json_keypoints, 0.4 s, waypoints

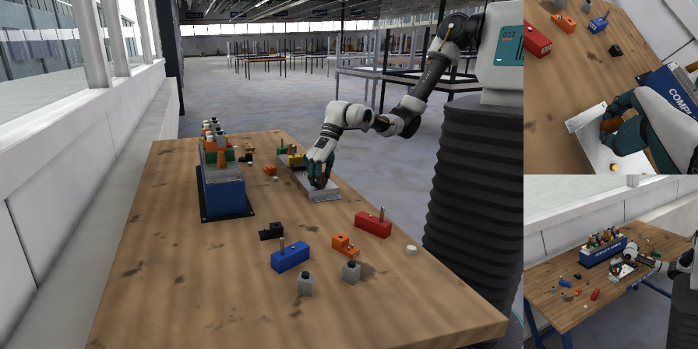R 542 -319 924, 0 1 -100, 100 2 0, 16, tips 16 32 124, 24 63 125, 8 64 125, -10 42 57, -22 41 52. Base. Camera 1292 241 1327, -62 -69 -37, -73 68 -4
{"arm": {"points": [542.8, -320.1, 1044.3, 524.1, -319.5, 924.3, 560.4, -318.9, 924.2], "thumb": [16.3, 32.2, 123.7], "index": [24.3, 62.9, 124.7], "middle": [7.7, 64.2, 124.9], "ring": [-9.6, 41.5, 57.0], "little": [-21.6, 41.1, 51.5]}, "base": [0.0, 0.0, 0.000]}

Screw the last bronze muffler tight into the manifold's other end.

{"arm": {"points": [543.5, -320.0, 1044.5, 535.5, -312.2, 924.5, 550.1, -327.7, 924.5], "thumb": [18.9, 67.0, 106.3], "index": [20.9, 45.8, 118.2], "middle": [5.4, 44.7, 115.6], "ring": [-10.2, 42.0, 56.2], "little": [-21.3, 41.1, 51.3]}, "base": [-0.1, -0.1, 0.000]}
